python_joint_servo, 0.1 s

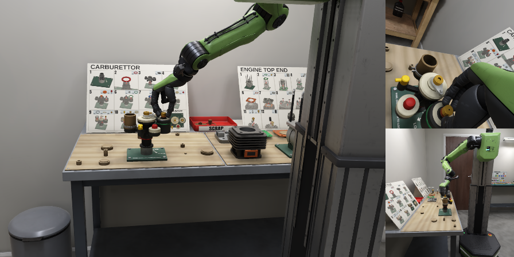R joints -43 55 118 -51 80, 291 -407 145, 1 -1 -100, 84 -54 1, 15, tips 12 30 124, 24 61 125, 6 59 123, -10 41 59. Torso joints 858. Base. Camera 220 719 414, -2 -96 -27, -100 1 4
arm.servo_j([-0.754, 0.967, 2.057, -0.898, 1.392])
arm.gripper.move(0.015)
arm.move_thumb(0.012, 0.030, 0.124)
arm.move_index(0.024, 0.061, 0.125)
arm.move_middle(0.006, 0.059, 0.123)
arm.move_ring(-0.010, 0.041, 0.059)
torso.move(0.858)
base.move(0.000, 0.000, 0.000)

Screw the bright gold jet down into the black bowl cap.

arm.servo_j([-0.887, 1.175, 1.972, -0.497, 1.288])
arm.gripper.move(0.013)
arm.move_thumb(0.014, 0.033, 0.124)
arm.move_index(0.024, 0.060, 0.125)
arm.move_middle(0.006, 0.059, 0.124)
arm.move_ring(-0.010, 0.041, 0.062)
